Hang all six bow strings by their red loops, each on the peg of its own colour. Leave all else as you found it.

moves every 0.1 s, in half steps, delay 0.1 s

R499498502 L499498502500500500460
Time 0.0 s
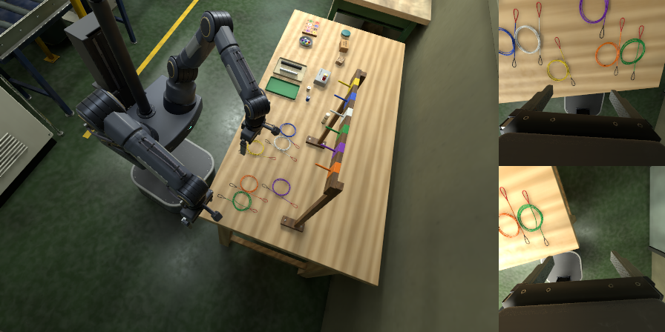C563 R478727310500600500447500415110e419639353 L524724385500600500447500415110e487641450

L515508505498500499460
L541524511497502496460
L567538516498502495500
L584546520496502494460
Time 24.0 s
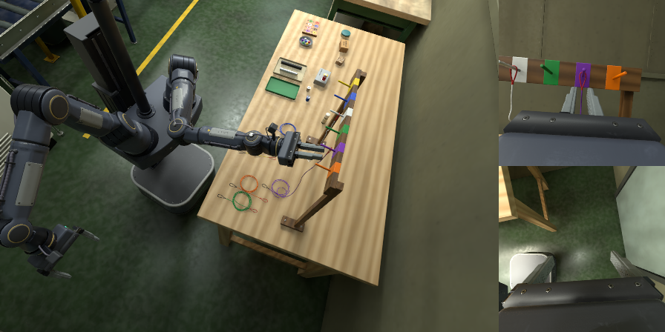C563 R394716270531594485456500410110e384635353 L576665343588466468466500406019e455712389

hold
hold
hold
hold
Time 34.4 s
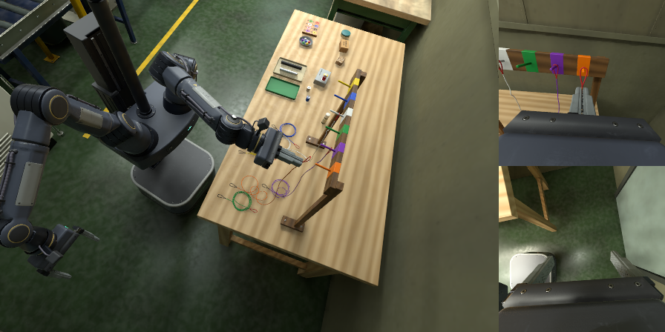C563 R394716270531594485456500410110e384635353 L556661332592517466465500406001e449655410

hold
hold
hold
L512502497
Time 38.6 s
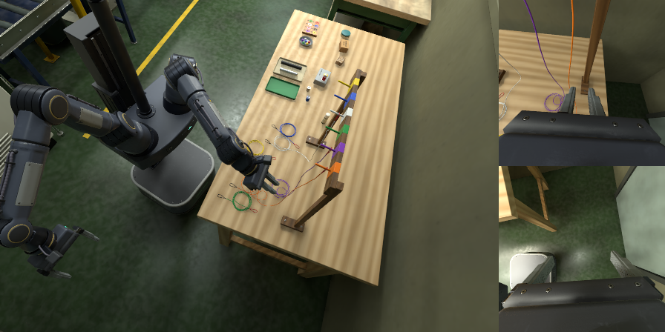C563 R394716270531594485456500410110e384635353 L544712328567570476466501406023e464660408

L467594500512502535500
L469590501511502532500
L468592498512500535500
L468590498512500535500
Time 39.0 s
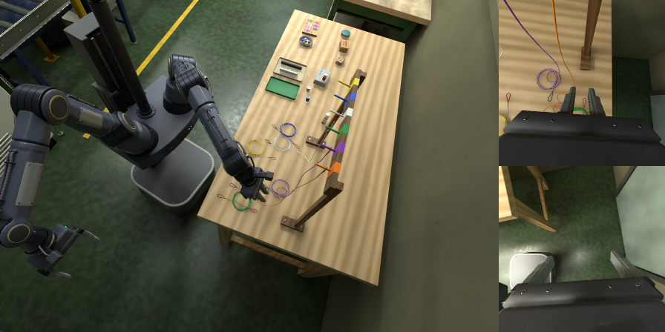C563 R394716270531594485456500410110e384635353 L537733328547587483465501406023e472670404

L469588501511500532500
L473576501509500528500
L479556501508500521500
L488528501504500511500
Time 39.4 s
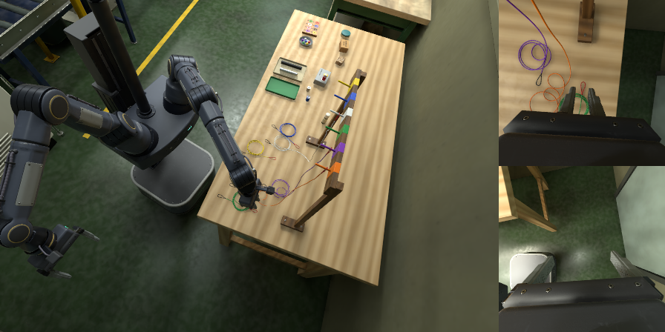C563 R394716270531594485456500410110e384635353 L531751327526596491465500406023e479683400

L495508502
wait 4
L499498502
hold
L499498502
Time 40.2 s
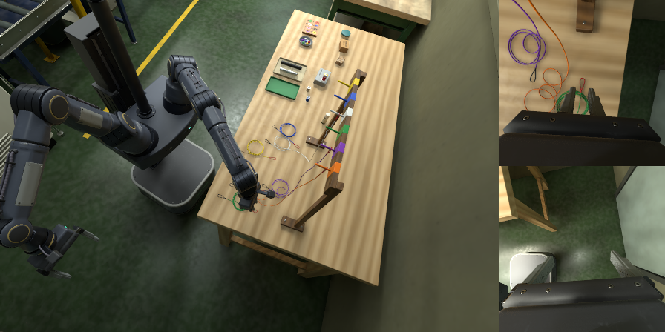C563 R394716270531594485456500410110e384635353 L530753327523597492465501406023e480684400

hold
hold
L501530503499502502500
L502560501499504502500
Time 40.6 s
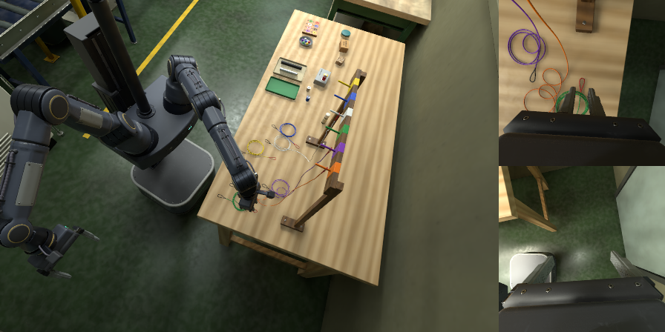C563 R393716270531594485456500410110e384635353 L530755326523597491464500407023e480686400

L502566501499504502500
L499550502
L491532505500502500500
L485514508
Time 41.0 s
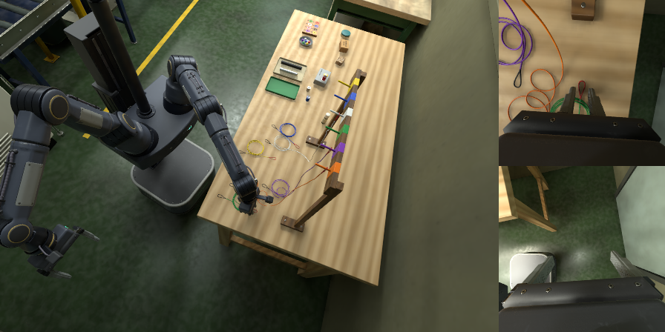C563 R394716270531594485456500410110e384635353 L530767326522597491462500407023e481690399

L477502511
L474498512
L482498509
hold
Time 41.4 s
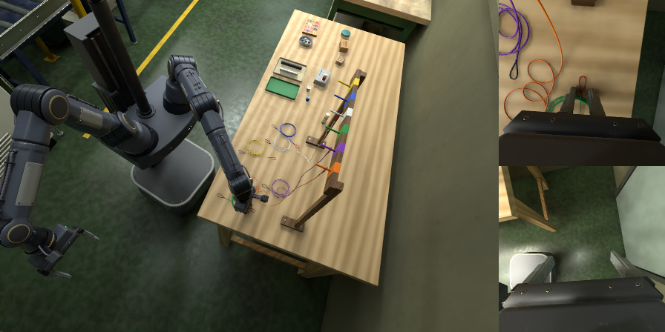C563 R393716270531594485456500410110e384635353 L526768328522597491462500407023e478685399

L500500504
hold
hold
hold
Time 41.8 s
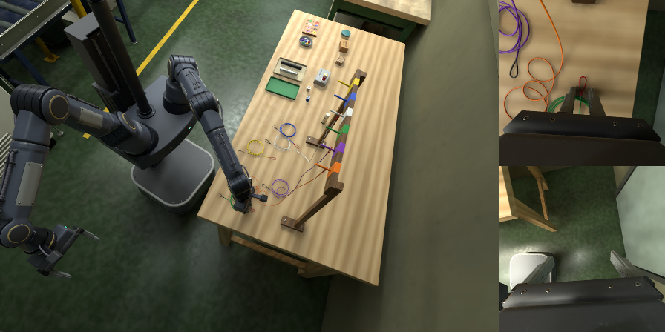C563 R394716270531594485456500410110e384635353 L526768328522597491462500407023e478685399

hold
L499498502496500494500
L499496502494500488500
L498494504492502483500
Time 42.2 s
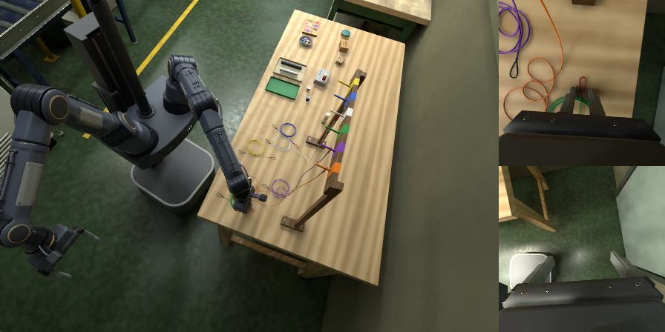C563 R394716270531594485456500410110e384635353 L526768328526596489462500407023e476682399

L499496502491502481500
L499496502494502484500
L499496502496502489500
hold
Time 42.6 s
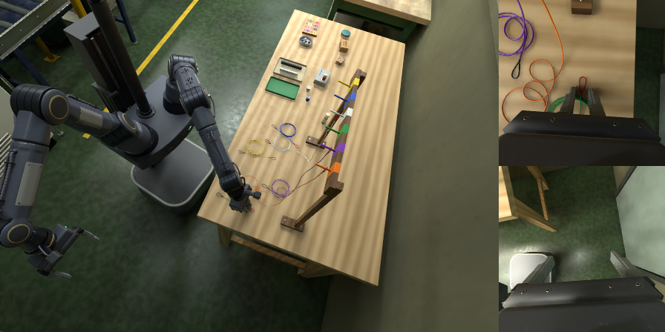C563 R393716270531594485456500410110e384635353 L526767328537592484461500408023e470678399

L498498504498500499500
hold
L497498501500500500477
hold
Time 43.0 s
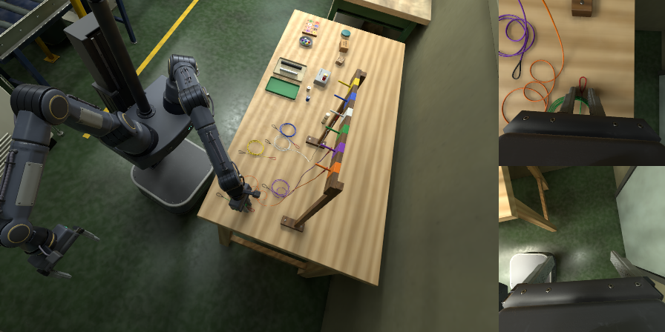C563 R394716270531594485456500410110e384635353 L526767328537591484461500408023e470678399

hold
hold
hold
hold
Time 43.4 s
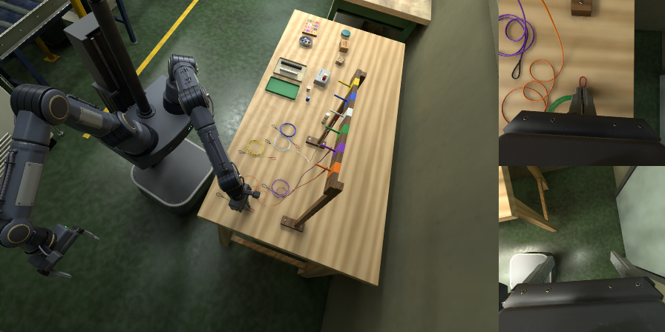C563 R394716270531594485456500410110e384635353 L525767328537592484461500408002e470678399

hold
hold
L495464506496500494500
L494428513495498487500
L503402521492498479500
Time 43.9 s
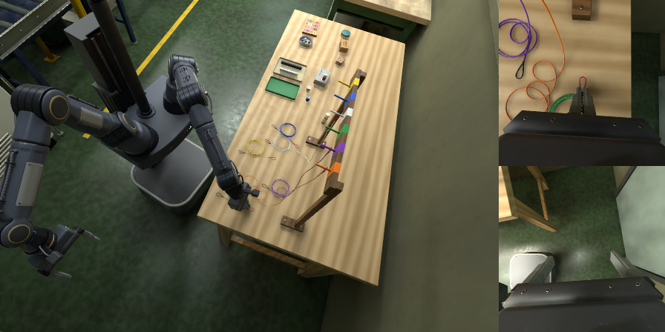C563 R394716270531594485456500410110e384635353 L525760329541589482461500408002e466672401

L518398528489498471500
L530402534487498467500
L538412538486498465500
L540414537487498463500
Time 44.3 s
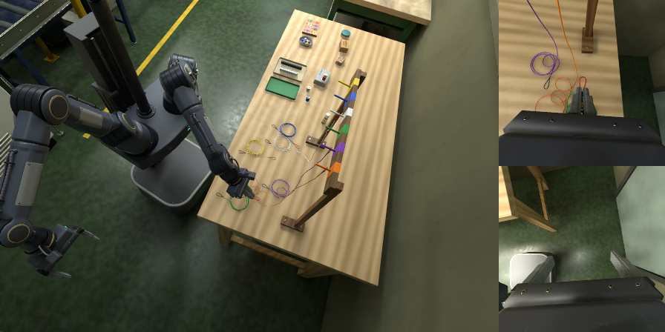C563 R394716270531594485456500410110e384635353 L531740336561575475462500408002e453660406

L538416536487498463500
L540412537487498463500
L539414538486498465500
L540412537486498465500
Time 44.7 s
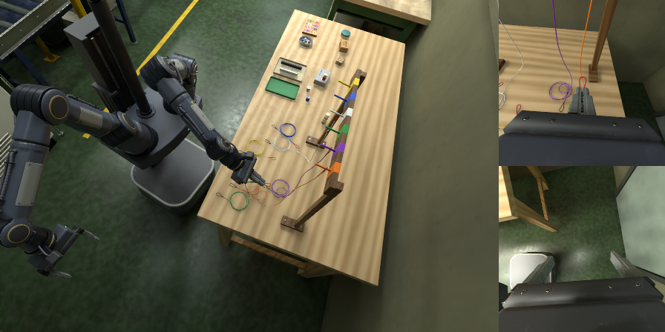C563 R394716270531594485456500410110e384635353 L539722343578554469463501407002e439658408

L542408537487498463500
L542408537487498463500
L544404538486498465500
L546400537486498465500
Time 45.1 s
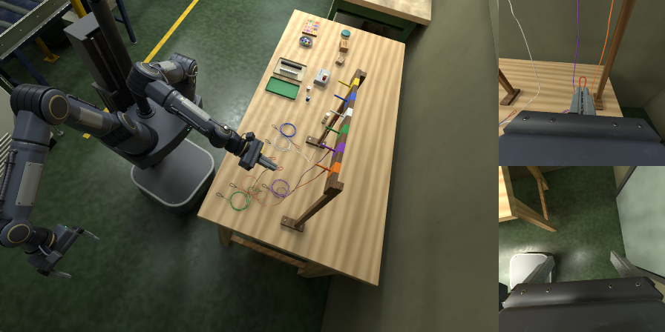C563 R394716270531594485456500410110e384635353 L547704350589531466464501407001e430663406

L546398537484498464500
L548394538485500462500
L549394536487500463500
L549394536486498465500
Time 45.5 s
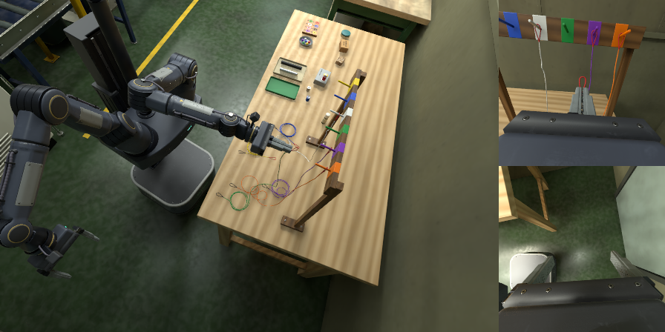C563 R394716270531594485456500410110e384635353 L559679358594500465465501406001e428678397

L549398536487498467500
L541414530489498473500
L533432524491498478500
L518464513495500487500
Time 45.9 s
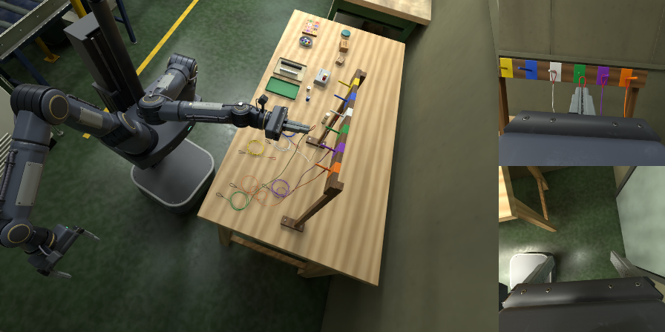C563 R394716270531594485456500410110e384635353 L567660364592478467466500406001e437687392

L508488506
L502498505
hold
hold
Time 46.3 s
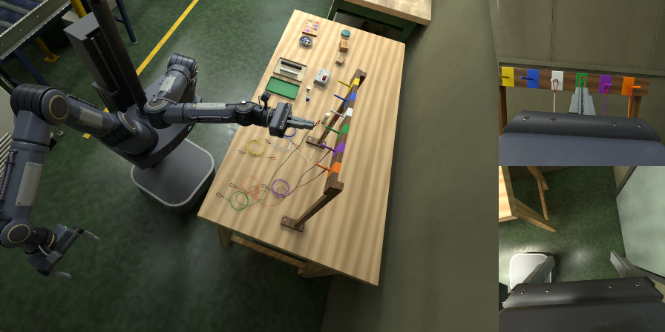C563 R393716270531594485456500410110e384635353 L568659364591475467466500406001e439688392

hold
L500500504
hold
L500500504
